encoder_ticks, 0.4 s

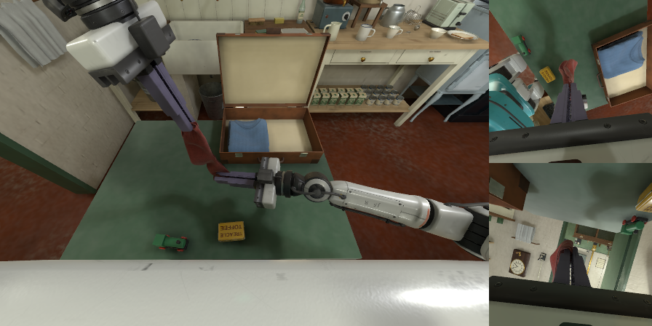R joints 40 45 -77 116 -92 10 -47, 381 71 142, 23 94 -24, -97 21 -11, 4. L joints 130 42 -109 108 128 -78 136, 397 117 336, -1 -24 -97, 97 -23 5, 4. Torso joints 401. Base. Head 0 55. Camera 142 0 559, 57 0 -82, 0 -100 0
2501,2556,1172,3368,1006,2167,1510,4,3527,2525,807,3277,3501,1159,3601,4,401,0,0,2048,2048,2674

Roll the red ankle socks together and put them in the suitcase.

2470,2550,1207,3364,1009,2189,1761,0,3520,2526,803,3286,3492,1171,3606,0,403,0,0,2048,2048,2673
